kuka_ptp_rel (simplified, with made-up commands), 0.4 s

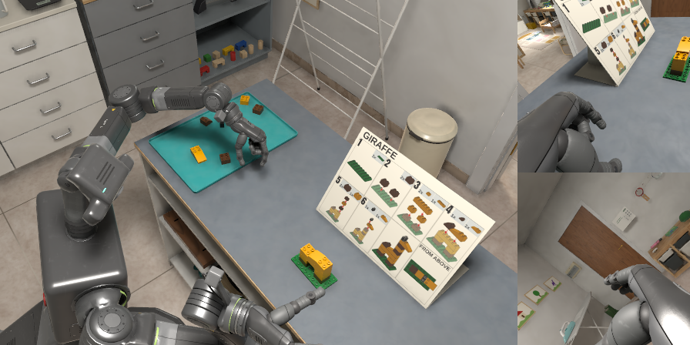R joints 77 20 13 133 -20 -101 77, 451 -445 424, 99 -11 6, -11 -99 11, 96, tips 15 -12 123, 21 106 124, 4 106 125, -13 107 122, -28 104 102. L joints 100 61 -74 97 104 -62 19, 553 212 114, -16 -39 -91, -92 40 -1, 28, tips 15 -17 124, 15 -77 125, 6 -43 74, -10 -40 66, -21 -39 60. Torso joints 159. Base. Camera 220 -716 1174, 24 62 -75, 94 -35 0

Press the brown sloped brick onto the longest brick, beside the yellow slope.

R: PTP_REL {A1 -0.30, A2 -0.06, A3 0.07, A4 0.05, A5 0.00, A6 0.16, A7 0.06}
L: PTP_REL {A1 -1.18, A2 5.59, A3 2.18, A4 -9.11, A5 9.11, A6 -9.72, A7 -25.83}
